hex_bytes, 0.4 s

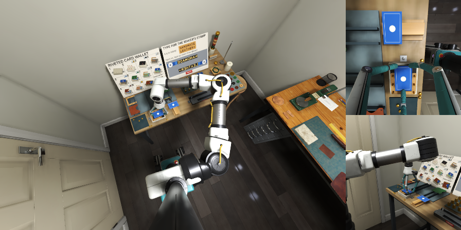R -95 924 381, 0 100 0, -12 0 -99, 68, tips 0 -25 200, 22 11 200, -62 36 199. Camera 968, 0 93 36, 100 0 0

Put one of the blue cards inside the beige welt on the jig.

7F680A82880081E82FB1C800800800800800800800800800
